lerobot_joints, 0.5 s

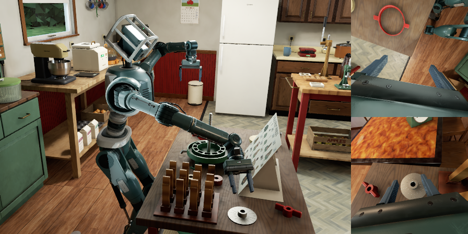R joints 90 47 -119 56 -126 70 -75, 589 -588 109, 17 -74 -65, -98 -22 -1, 60. L joints 146 62 -121 114 -60 99 137, 360 289 342, 0 0 -100, -100 0 0, 110. Torso joints 411. Base. Camera 373 -1694 799, -5 94 -34, 100 6 2
{"right_j1.pos": 90.5, "right_j2.pos": 46.7, "right_j3.pos": -119.2, "right_j4.pos": 56.1, "right_j5.pos": -126.1, "right_j6.pos": 69.8, "right_j7.pos": -75.3, "right_grip.pos": 54, "left_j1.pos": 146.1, "left_j2.pos": 62.2, "left_j3.pos": -120.8, "left_j4.pos": 114.0, "left_j5.pos": -59.8, "left_j6.pos": 98.9, "left_j7.pos": 137.5, "left_grip.pos": 100, "t1.pos": 410.9, "forward.pos": 0.0, "left.pos": 0.0, "turn_left.pos": 0.0}

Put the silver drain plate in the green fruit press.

{"right_j1.pos": 83.8, "right_j2.pos": 43.3, "right_j3.pos": -119.1, "right_j4.pos": 49.9, "right_j5.pos": -126.2, "right_j6.pos": 64.9, "right_j7.pos": -72.8, "right_grip.pos": 54, "left_j1.pos": 146.1, "left_j2.pos": 62.1, "left_j3.pos": -120.8, "left_j4.pos": 114.0, "left_j5.pos": -59.8, "left_j6.pos": 98.9, "left_j7.pos": 137.5, "left_grip.pos": 100, "t1.pos": 411.0, "forward.pos": -0.1, "left.pos": -0.1, "turn_left.pos": 0.0}
